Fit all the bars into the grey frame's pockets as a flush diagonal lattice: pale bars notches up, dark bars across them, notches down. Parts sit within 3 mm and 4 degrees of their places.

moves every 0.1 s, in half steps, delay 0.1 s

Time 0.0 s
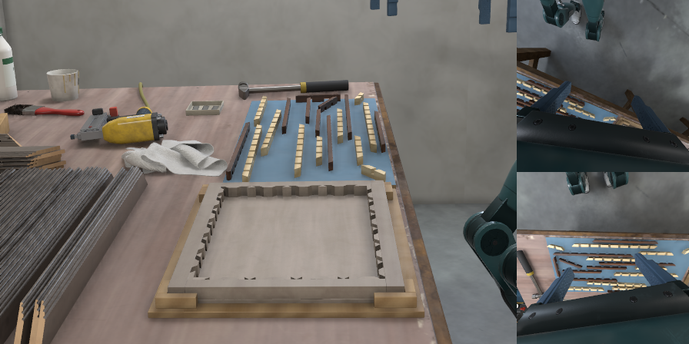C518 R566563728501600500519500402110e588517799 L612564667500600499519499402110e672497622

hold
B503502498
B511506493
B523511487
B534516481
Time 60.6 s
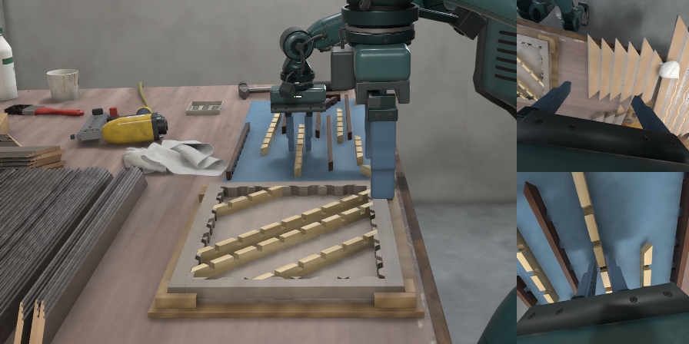C518 R516624673501600499400501506023e587546678 L527564445499600499494499400110e590533412

hold
hold
hold
R500498500
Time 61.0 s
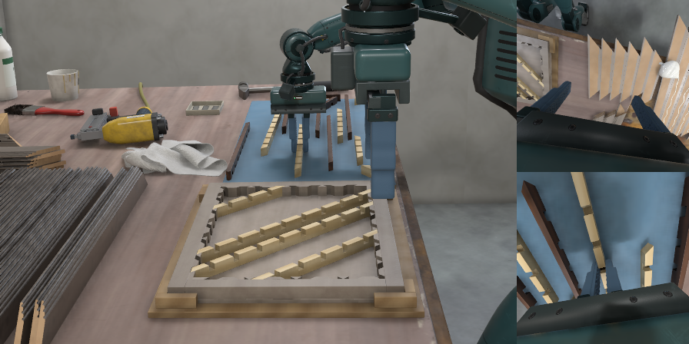C518 R516625673501600499400501506011e587546677 L527564445499600499494499400110e590533412

R500482500
R498462499
R498432486500504503500e513480502 Le500500500
R500414467500508503500
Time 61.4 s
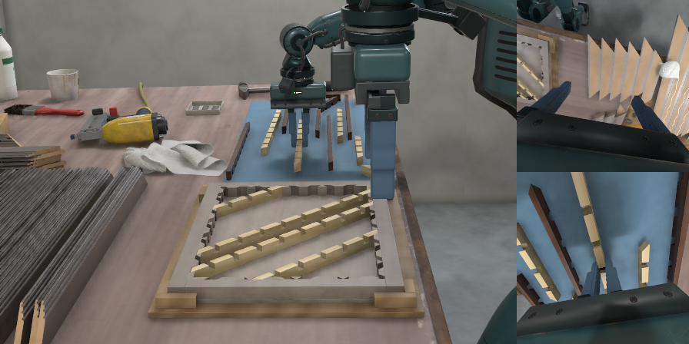C518 R516621673501600499400501506011e588545678 L527564445499600499494499400110e590533412

R498426433500516503500
R497452402500524503500
R494476385501528506500
R495490381501528506500
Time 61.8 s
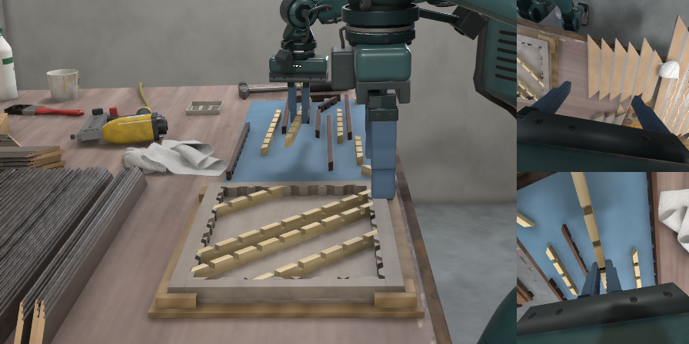C518 R515605656497600501402497521011e587541678 L527564445499600499494499400110e590533412

R496498379501528506500
R496500379502528507500e445484480
R496500379502528507500
R495498381502530507500
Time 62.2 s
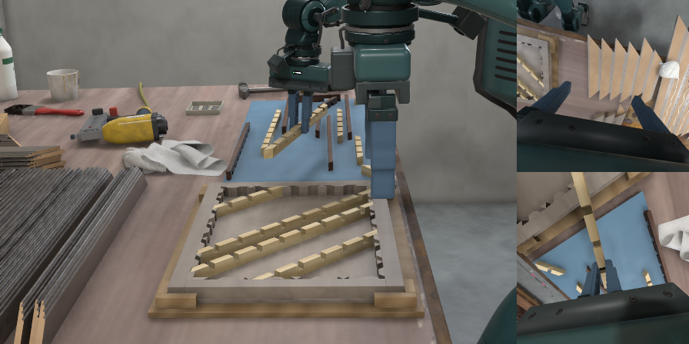C518 R515604633494600503408493538011e579539675 L527564445499600499494499400110e590533412

R495500381501530506500
R497500382501528506500
R498500380502528507500
R497498382502528507500e412488421
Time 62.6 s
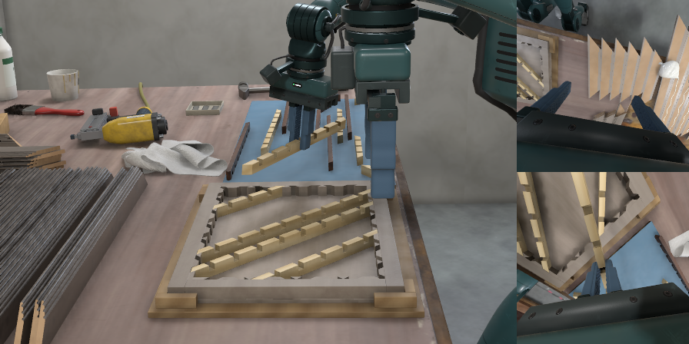C518 R514604607491599507419488557011e561537665 L527564445499600499494499400110e590533412

R498500393502526504500e423486419
R499500409502522504500e436496422
R498500436502516504500e458502443
R499500462502510501500e477496465
